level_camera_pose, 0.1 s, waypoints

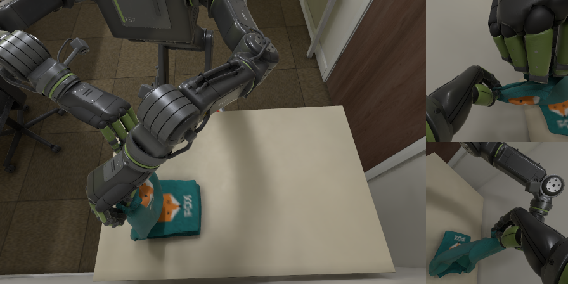R -196 440 223, 18 91 -37, 94 -27 -21, 0, tips 10 53 118, 20 56 125, 2 60 127, -13 52 122, -27 53 109. L -183 442 93, -5 95 -30, 94 15 31, 0, tips 13 -47 121, 22 -58 125, 3 -59 125, -13 -54 122, -28 -55 109. Base. Camera 780, -4 90 44, 100 4 0
R451610306518591463594473479000t500500500i500500500m500500500r500500500l500500500 L454611273495595470594515531000t500500500i500500500m500500500r500500500l500500500 B500500500

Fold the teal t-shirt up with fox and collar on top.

R456613306518591463594473479000t511525484i500478489m503485492 L459614273495595470594515531000t508467479i498521490m502512494r500499500 B500499500
